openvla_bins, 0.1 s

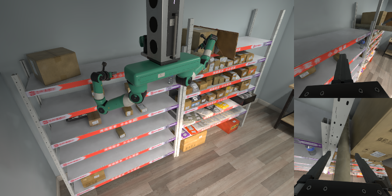R 516 -487 1642, -20 11 97, 87 -44 23, 80. L -253 -200 1294, 32 -26 91, 95 6 -31, 0. Base. Camera 2165, -3 -85 -52

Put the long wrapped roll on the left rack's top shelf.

131 134 137 123 131 126 255 128 128 128 128 128 128 0 128 128 128
